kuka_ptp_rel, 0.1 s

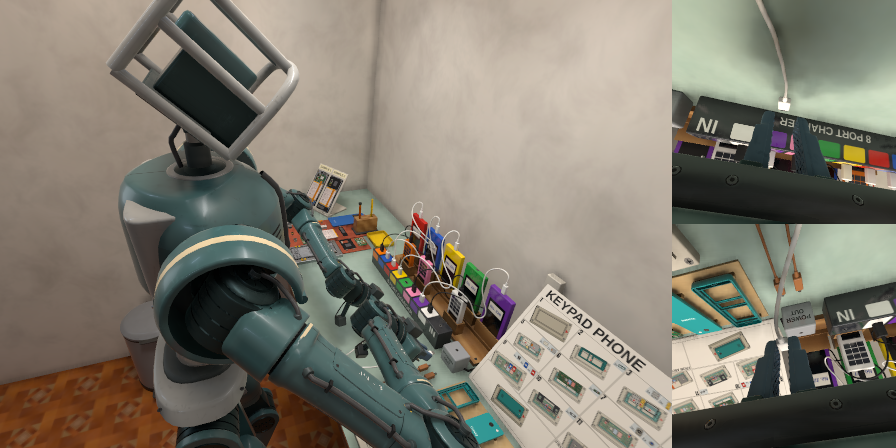R joints 56 38 -96 119 7 -80 -87, 445 -114 912, 71 0 -71, -1 100 -1, 11. L joints 48 29 -95 106 1 -77 -85, 453 84 849, 70 3 -71, -3 100 0, 22. Torso joints 490. Base. Camera 53 -586 1584, 29 81 -51, 95 -32 3

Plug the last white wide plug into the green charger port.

R: GRIP(0.5)
L: PTP_REL {A1 -0.51, A2 -1.57, A3 0.56, A4 -3.11, A5 -0.03, A6 0.08, A7 0.96}
